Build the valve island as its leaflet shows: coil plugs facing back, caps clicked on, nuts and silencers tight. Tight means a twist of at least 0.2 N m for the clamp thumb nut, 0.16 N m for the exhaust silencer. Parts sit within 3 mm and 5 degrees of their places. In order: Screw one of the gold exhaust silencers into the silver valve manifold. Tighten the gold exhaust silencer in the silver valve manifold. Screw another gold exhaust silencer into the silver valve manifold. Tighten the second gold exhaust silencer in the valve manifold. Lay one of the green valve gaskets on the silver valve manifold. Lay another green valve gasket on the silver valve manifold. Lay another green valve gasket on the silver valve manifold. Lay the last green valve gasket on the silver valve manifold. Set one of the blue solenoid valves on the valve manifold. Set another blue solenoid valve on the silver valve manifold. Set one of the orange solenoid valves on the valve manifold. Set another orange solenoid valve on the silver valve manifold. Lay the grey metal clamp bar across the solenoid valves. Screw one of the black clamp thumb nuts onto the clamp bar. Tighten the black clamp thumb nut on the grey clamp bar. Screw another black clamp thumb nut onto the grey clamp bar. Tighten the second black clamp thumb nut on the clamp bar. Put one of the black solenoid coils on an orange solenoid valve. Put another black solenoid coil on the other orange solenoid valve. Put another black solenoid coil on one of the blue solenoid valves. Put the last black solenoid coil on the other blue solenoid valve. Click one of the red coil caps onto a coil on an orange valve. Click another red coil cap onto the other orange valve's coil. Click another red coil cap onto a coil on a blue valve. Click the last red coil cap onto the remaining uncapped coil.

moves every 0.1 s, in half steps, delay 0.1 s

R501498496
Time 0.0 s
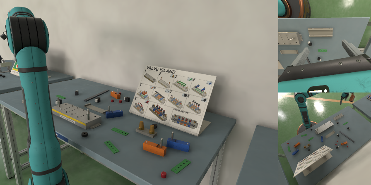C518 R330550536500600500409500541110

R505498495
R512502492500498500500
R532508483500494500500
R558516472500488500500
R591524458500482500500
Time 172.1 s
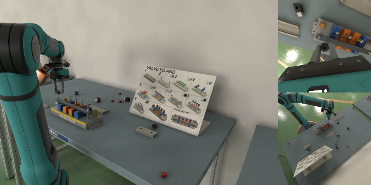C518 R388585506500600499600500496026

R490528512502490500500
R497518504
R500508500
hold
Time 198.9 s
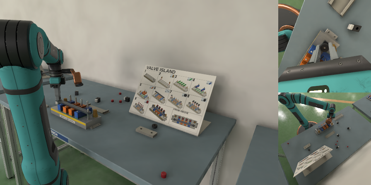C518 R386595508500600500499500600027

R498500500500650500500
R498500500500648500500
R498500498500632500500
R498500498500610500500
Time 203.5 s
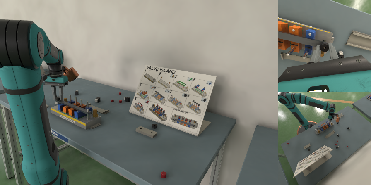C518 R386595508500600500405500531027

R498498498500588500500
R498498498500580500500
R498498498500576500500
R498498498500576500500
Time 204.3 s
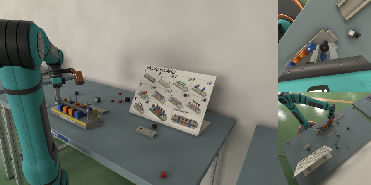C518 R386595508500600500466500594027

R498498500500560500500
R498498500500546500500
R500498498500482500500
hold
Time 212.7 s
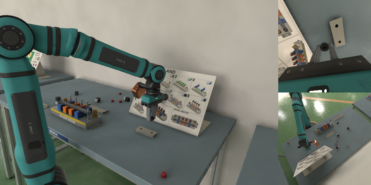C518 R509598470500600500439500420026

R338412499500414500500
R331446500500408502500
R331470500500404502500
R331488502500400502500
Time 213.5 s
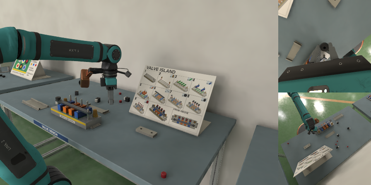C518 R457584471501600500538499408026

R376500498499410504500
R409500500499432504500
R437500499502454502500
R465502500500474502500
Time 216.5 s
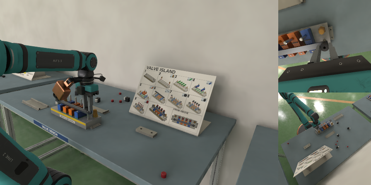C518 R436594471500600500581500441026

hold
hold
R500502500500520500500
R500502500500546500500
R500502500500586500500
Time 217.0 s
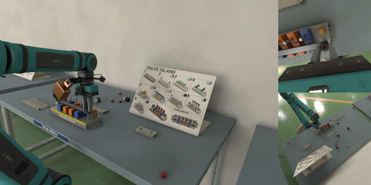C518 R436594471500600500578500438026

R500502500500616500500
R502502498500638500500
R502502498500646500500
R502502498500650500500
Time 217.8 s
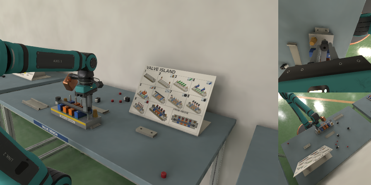C518 R436594471500600500447500415026

R501502496500650500500
R501502496500650500500
R501502496500652500500
R501502496500652500500
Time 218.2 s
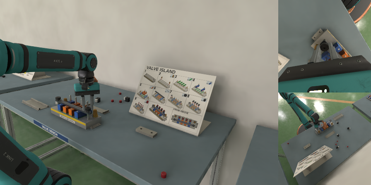C518 R436594471500600500402500482026

R501502496500652500500
R499502496500650500500
R499502496500650500500
R499502496500652500500
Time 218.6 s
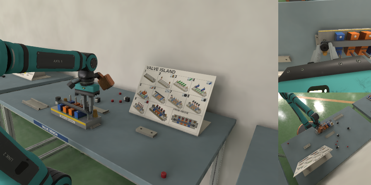C518 R436594471500600501421500561026

R499502496500652500500
R499502496500652502500
R498502498500650502500
R498502498500650502500
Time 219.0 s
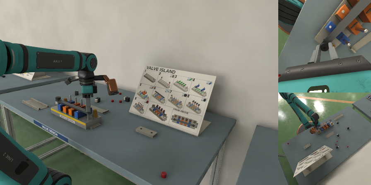C518 R436594471500600501492499600026

R498502498500650502500
R498502498500652502500
R498502498500652502500
R498502500500652502500
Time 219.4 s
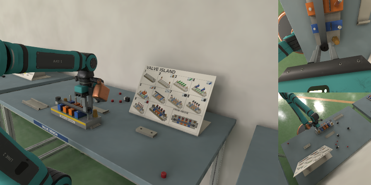C518 R436594471500600500569499573026

R498502500500648502500
R498502500500632502500
R498502500500610500500
R500502500502572500500
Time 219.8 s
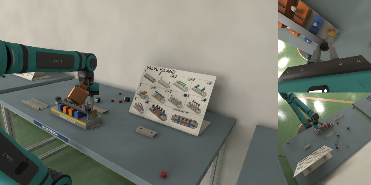C518 R436594470500600500600500503026

hold
hold
R500502500500506500500
hold
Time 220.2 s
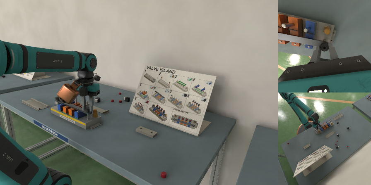C518 R436594470500600500598500480026

hold
hold
R500498500
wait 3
R500500500500484500510
R500502500500462500509
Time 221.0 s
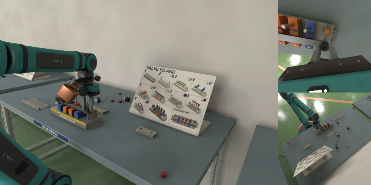C518 R436594470500600500598500479026

R500502500500424500500
R500500500500390500500
R500498500500364500500
R500498500500354500500
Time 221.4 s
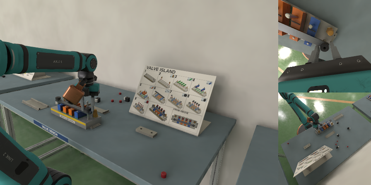C518 R436595471500600500598500521035

R500498500500350500500
R500500498500350500500
R500500498500350498500
R500500498500350498500
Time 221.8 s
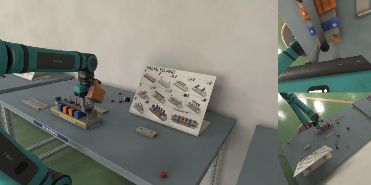C518 R436595471499600500550500586035

R498498500502350498500
R498498500502350500500
R500498500500350500500
R500498500500350500500
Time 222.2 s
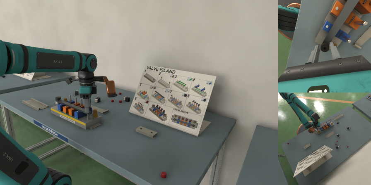C518 R436595471500600500470500595035

R500498500500350500500
R500498500502350500500
R500500498502350500500
R500500498502350500500
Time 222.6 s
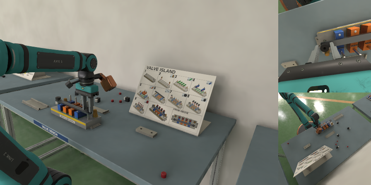C518 R436594471500600500409500541035

R500500498500350500500
R500498500500350500500
R500498500500350500500
R500498500500352500500
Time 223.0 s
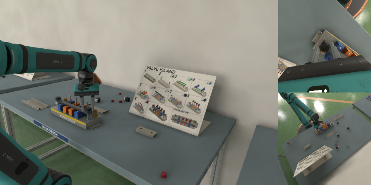C518 R436595470500600500408500460035

R500498500500352500500
R500498500500350500500
R500498500500350500500
R500500500500350500500
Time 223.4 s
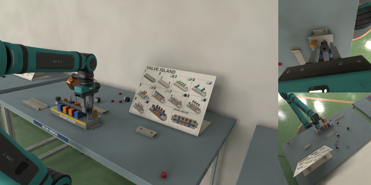C518 R436594471501600501468501405035

R500500500498350500500
R500500500498352500500
R500498500498364500500
R500498500500384500500
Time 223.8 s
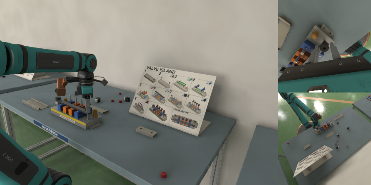C518 R436595471500600501548500412035

R500498500500424500500
R500500498500462500479
R500500498498506500500
R500500498498542500500
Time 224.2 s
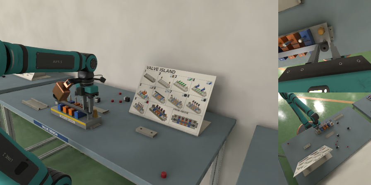C518 R436594471500600501580501440027

R500500498498584500500
R500500498500616500500
R500500498500638500500
R500500498500648500500
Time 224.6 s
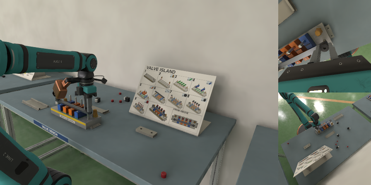C518 R436594471500600500546500411026

R500500498500652500500
R500500498500652500500
R500500498500652500500
R500500498500652500500
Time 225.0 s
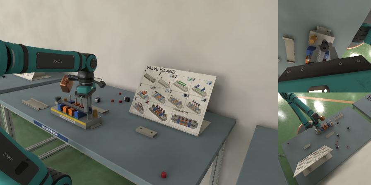C518 R436595471500600500466500406026

R500500498500652500500
R500500498500652500500
R501500496500652500500
R501500496500652500500
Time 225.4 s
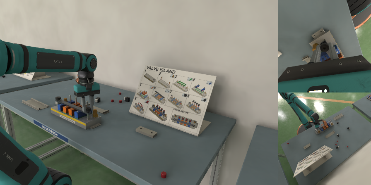C518 R436595471500600500408500462026

R501500496500652500500
R501500496500652500500
R501500496500652500500
R498500498500652500500
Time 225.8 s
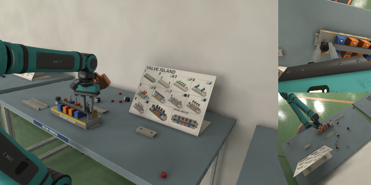C518 R436595471500600501410500543026

R498500498498652500500
R498500498498652502500
R498500498500652502500
R498500498500652502500
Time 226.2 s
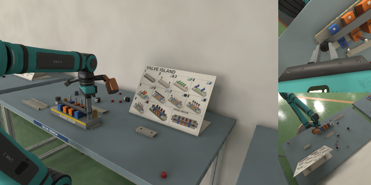C518 R436595471500600501471500596026

R498500498500652500500
R498500498500652502500
R498500498500650502500
R498500498500650502500
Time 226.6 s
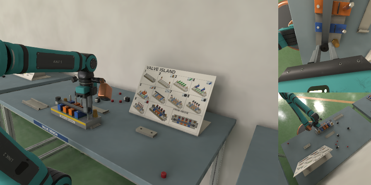C518 R436595471500600500552500585026

R498500498500650502500
R498500498500648502500
R500500498500632502500
R500500498500610502500
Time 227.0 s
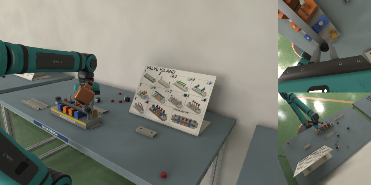C518 R436595471500600500598500519026

R500500498500572500500
hold
hold
hold
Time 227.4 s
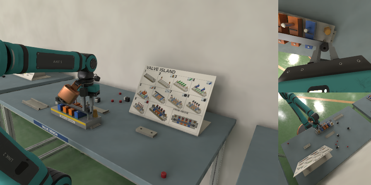C518 R436595471500600500598500480026

hold
hold
R500500498500484500510
R500500498500462500509
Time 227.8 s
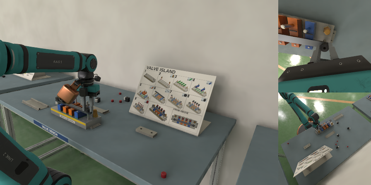C518 R436595471500600500598500480036

R500498500500424500500
R500498500500390500500
R500498500500366500500
R500498500500354500500
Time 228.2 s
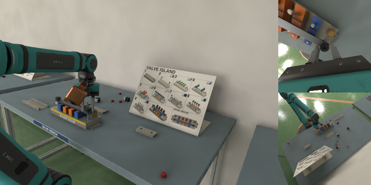C518 R436595471500600500595500531035

R498498500500350498500
R498498500500350498500
R500500498500350498500
R500500498500350500500
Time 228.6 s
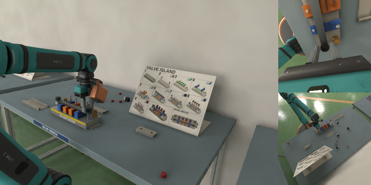C518 R436595471500600500541500591035

R500500500500350500500
R500498500500350500500
R500498500502350500500
R500498498502350500500
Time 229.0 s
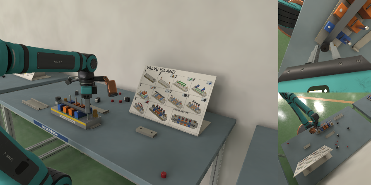C518 R436595471500600500460500592035

R500498498502350500500
R500498498502350498500
R500498500502350500500
R500500500500350500500
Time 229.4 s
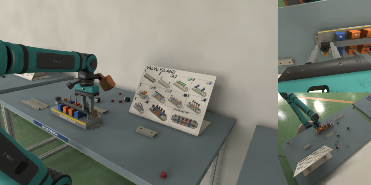C518 R436595470500600500405500532035

R500500500500350500500
R500500500500350500500
R498498500500350500500
R500498500500350500500
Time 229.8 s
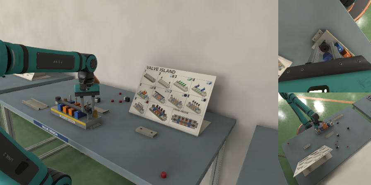C518 R436595471500600500413500451035

R500498500500350500500
R500498500500350500500
R500498500500350500500
R500498500500350500500
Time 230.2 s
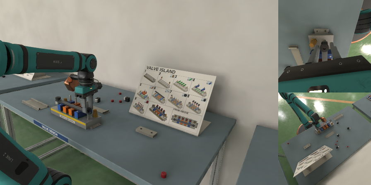C518 R436595471501600501478501402035

R500500498498352500500
R500500498498354500500
R500500500498366500500
R500498500498384500500
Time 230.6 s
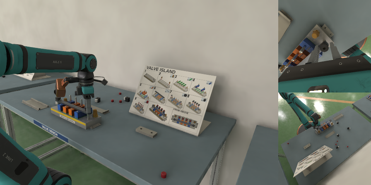C518 R436595470500600501556500417035

R500498500500422500500
R500498500500462500479
R500498500500506500500
R500500500500542500500
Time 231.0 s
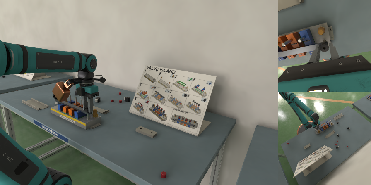C518 R436595471500600501579500439027

R500500498500582500500
R500500498500616500500
R500500498500638500500
R500500498500648502500
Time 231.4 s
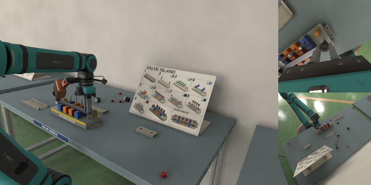C518 R436595471500600500537500407027

R500500498500650502500
R500500498500652502500
R500500498500652500500
R500500498500652500500
